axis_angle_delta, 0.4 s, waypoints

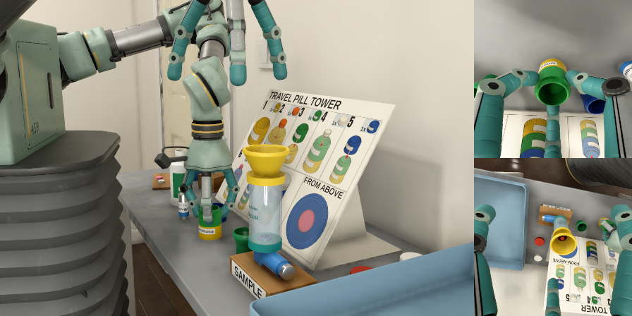R 401 -202 324, 0 0 -100, 0 100 0, 142, tips 0 -82 147, 71 41 147, -71 41 147. L 381 48 47, 0 0 -100, -79 62 0, 37, tips 0 26 146, 22 -15 145, -24 -13 146. Base. Camera 348 -762 340, 10 97 -22, 99 -11 0

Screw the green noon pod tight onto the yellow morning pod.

right position: 0.1 0.0 0.0; rotation: -0.99 -0.10 -0.04 0.1
left position: 0.0 -0.1 -0.1; rotation: 0.10 0.49 -0.86 0.5; gripper: 2.4; thumb: 0.0 -0.2 -0.1; index: -0.4 0.2 -0.1; middle: 0.4 0.2 -0.1
base: 0.0 0.0 0.0
